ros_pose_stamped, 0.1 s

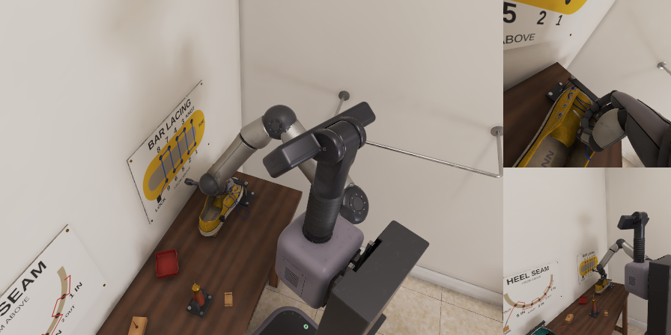R 476 -65 112, 12 4 -99, 27 -96 -1, 0, tips 15 33 91, 16 44 92, 6 38 52, -8 36 47. Base. Camera -161 426 1098, 48 -49 -73, -71 -71 0
pose: {position: {x: 0.4764, y: -0.0654, z: 0.1120}, orientation: {x: -0.989, y: -0.135, z: -0.061, w: 0.013}}
gripper: {position: 0.0000}
thumb: {thumb_x: 0.0147, thumb_y: 0.0330, thumb_z: 0.0905}
index: {index_x: 0.0159, index_y: 0.0438, index_z: 0.0915}
middle: {middle_x: 0.0057, middle_y: 0.0380, middle_z: 0.0523}
ring: {ring_x: -0.0084, ring_y: 0.0359, ring_z: 0.0472}
base: {forward: 0.0000, left: 0.0000, turn_left: 0.000}

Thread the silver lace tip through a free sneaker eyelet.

pose: {position: {x: 0.4786, y: -0.0644, z: 0.1074}, orientation: {x: -0.988, y: -0.139, z: -0.066, w: 0.013}}
gripper: {position: 0.0004}
thumb: {thumb_x: 0.0166, thumb_y: 0.0465, thumb_z: 0.0816}
index: {index_x: 0.0188, index_y: 0.0312, index_z: 0.0827}
middle: {middle_x: 0.0057, middle_y: 0.0381, middle_z: 0.0522}
ring: {ring_x: -0.0084, ring_y: 0.0359, ring_z: 0.0471}
base: {forward: -0.0002, left: -0.0001, turn_left: 0.000}
